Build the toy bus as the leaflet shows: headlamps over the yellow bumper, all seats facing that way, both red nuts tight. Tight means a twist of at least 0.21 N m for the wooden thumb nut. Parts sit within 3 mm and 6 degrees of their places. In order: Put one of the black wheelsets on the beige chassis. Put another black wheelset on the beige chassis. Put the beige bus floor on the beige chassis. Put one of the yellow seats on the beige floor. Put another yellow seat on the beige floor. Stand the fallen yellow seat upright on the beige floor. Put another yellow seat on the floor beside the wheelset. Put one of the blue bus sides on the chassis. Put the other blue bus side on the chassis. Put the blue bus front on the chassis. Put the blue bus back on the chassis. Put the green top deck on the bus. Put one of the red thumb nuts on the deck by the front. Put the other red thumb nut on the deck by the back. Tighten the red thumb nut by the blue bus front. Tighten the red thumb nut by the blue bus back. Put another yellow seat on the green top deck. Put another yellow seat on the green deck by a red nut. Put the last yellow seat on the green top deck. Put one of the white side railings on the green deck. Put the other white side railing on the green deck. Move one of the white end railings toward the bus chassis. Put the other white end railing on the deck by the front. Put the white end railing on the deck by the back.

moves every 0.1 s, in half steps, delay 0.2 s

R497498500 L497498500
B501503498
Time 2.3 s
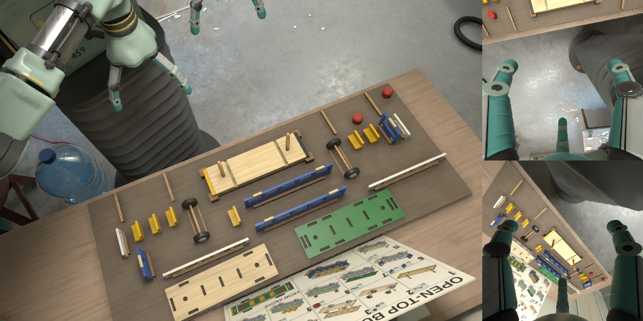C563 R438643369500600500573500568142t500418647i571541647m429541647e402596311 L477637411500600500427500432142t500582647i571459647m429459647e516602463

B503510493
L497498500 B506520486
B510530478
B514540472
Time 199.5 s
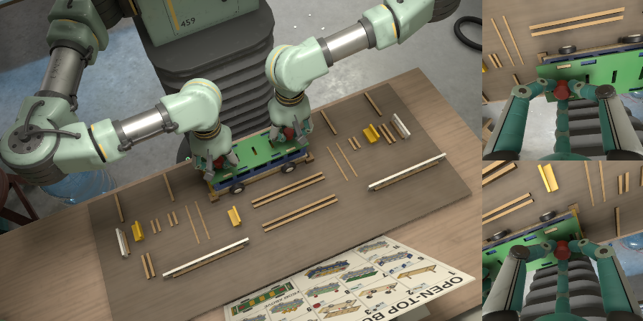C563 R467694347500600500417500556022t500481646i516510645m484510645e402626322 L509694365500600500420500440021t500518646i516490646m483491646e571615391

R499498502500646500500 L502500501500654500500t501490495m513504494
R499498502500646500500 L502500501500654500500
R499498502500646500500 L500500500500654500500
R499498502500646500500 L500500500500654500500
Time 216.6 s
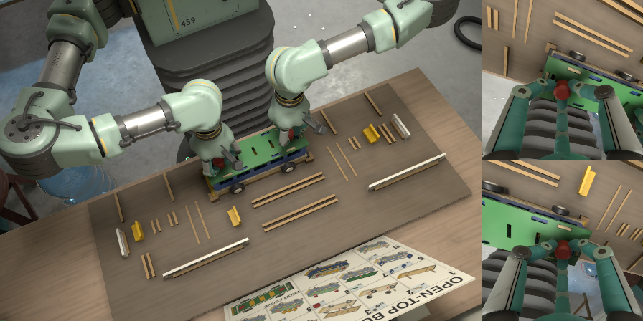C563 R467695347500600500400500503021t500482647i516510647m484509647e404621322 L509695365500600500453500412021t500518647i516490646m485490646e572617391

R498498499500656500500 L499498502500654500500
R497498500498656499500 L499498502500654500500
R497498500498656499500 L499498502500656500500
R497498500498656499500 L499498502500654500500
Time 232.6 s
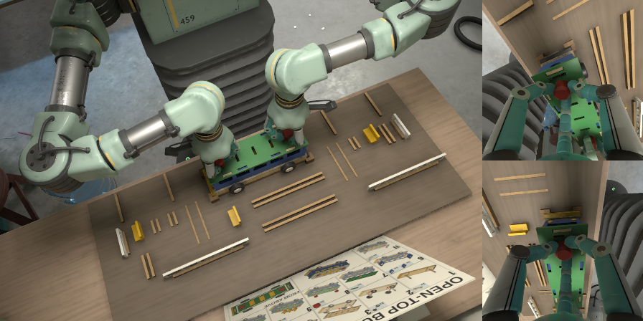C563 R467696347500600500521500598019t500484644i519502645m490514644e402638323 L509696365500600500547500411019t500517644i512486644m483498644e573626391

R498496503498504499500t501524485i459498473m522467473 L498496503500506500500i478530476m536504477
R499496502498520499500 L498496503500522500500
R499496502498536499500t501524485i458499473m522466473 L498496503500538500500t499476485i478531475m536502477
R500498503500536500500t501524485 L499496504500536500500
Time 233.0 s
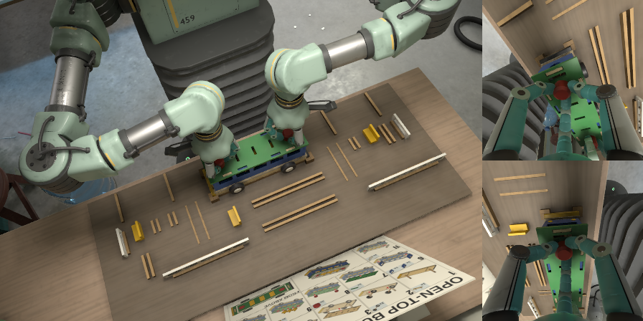C563 R467696347500600500521500598019t500484644i519502645m489514645e402638323 L509696365500600500546500411019t500517644i512486644m483497644e573626391

Rt501524485i459499473m523466473 Lt499476485i478532475m537501477
Rt502524485i458500473m522465473 Lt499476485i479533475
Rt502524485
Rt502524485i458501473m522464472 Lt499476485i480534475m537499477
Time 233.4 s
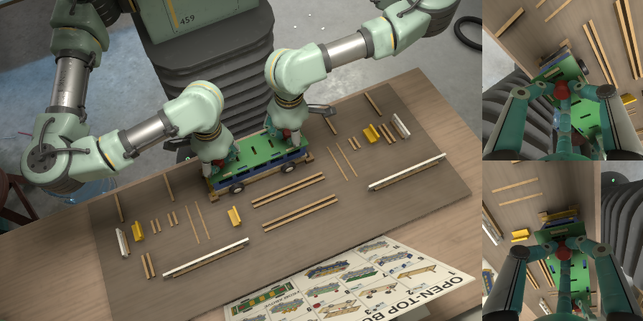C563 R467696348500600500536500593019t500484644i518503645m488513645e402640323 L509696365500600500531500405019t500517644i512486644m483497644e573624391

Rt502524485i458502473m521463472 L500496503
Rt501519490i465500480m519470479 Lt499481490i482528481m531500483
Rt500507497i487498495m508492495 Lt500493497i493508496m510502496
Rt500499500i501500500m500501500 Lt500501500i500499500m499500500
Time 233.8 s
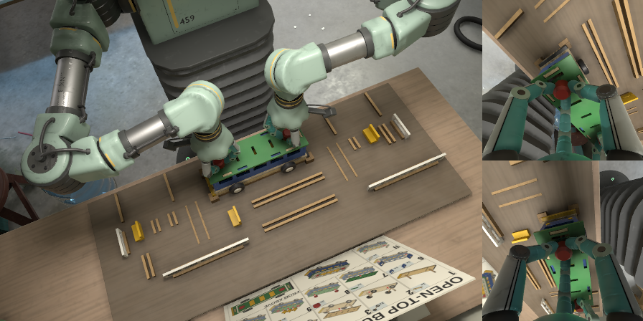C563 R467696348500600500537500593019t500484644i518503645m487513645e402640323 L509696365500600500531500405019t500517644i513487644m484497644e573624391

Rt500498500i502501500m499501500 Lt500502500i502499500m498499500
Rt500497500i502502500m497501500 Lt500503500i503499500m498497500
Rt500497500i502503500m496501500 Lt500503500i504499500m498497500
Rt500493501i505507501m491501501 Lt500506500i507500501m495493501
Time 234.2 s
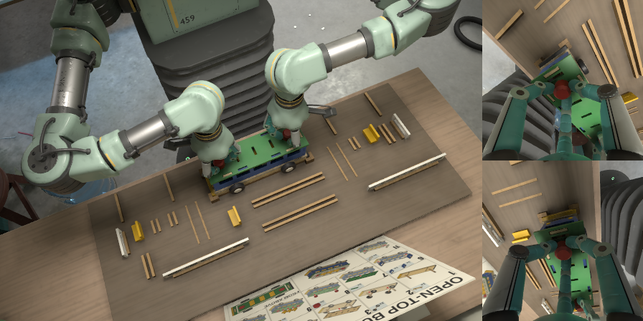C563 R467696347500600500537500593024t500481645i520503645m487515645e402640323 L509696365500600500530500405024t500520645i513484645m481498645e573624391

Ri503509501m492500501 Lt500505501i507501502m496492502
Rt500495501m494499501 Lt500504501i506502501
Li504501501m499495501
R499496502i500502500m498499500
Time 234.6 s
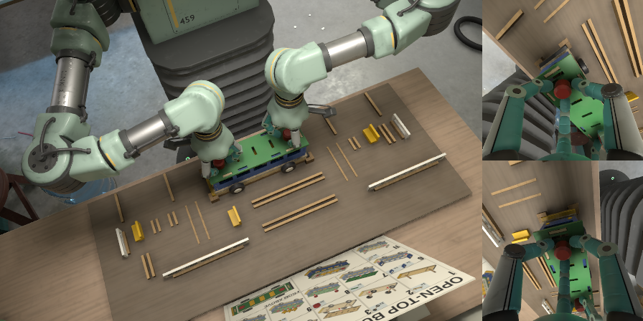C563 R467696348500600500538500593035t500475646i524509646m479516646e402640323 L509696365500600500529500404034t500526645i520485645m477491645e573624391

Rt500499500
hold
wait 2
R499480502t500491500i508505500m492504500 L500482503t500509500i508496500m492495500
R501460498500500497500t500488500i510507500m489506500 L505462504499498502500t500513500i511494500m489494500
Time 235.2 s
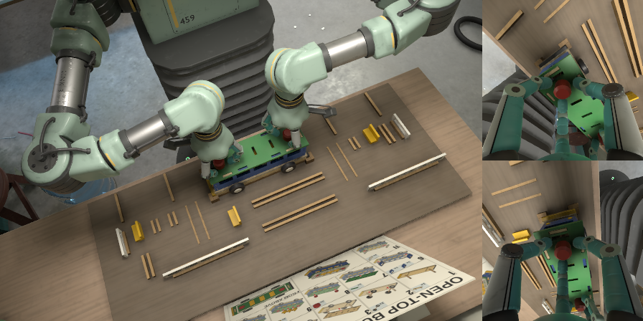C563 R467696348500600500538500593040t500472646i524513646m476514646e402640323 L509696365500600500529500404038t500527646i523486646m476486646e573624391

R506432485501496488500 L524436505501492506500
R514416468503490480500i505503500 L549424512502484511500
R520432450506486469500 L581440516503476520500
R525460437507482460500 L604474521503468525500
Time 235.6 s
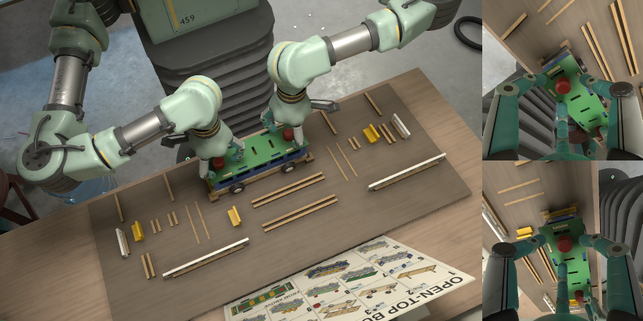C563 R467690346503600500537499593061t500461646i533520646m466519646e401637323 L511690365499600500531501405061t500539646i533480646m467481647e574622392

R529498429511480456500 L620512523502464527500
R530524425511478453500 L628538524501460528500
R529548422512478454500e443586525 L629552525498460529500
R528564423512478454500 L629556525498460529500
